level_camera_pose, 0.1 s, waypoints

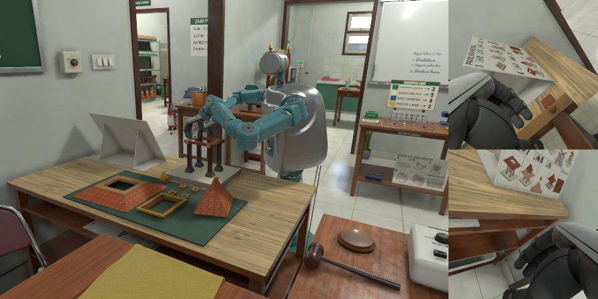R -107 515 1830, 0 100 0, -99 0 -11, 29, tips 15 25 124, 21 69 125, 4 69 125. L -142 399 1475, -7 100 3, 89 8 -44, 29, tips 15 -24 124, 21 -68 125, 4 -68 126. Base. Camera 592, 1 30 95, 100 -2 0
R473629707500600500401500489029t500500500i500500500m500500500 L464600619493600503589508456029t500500500i500500500m500500500 B500500500

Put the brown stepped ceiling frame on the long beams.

R473628707500600500401500489029t500499500m500499500 L464595619493600503589508456030t500502500i500497500m501497500
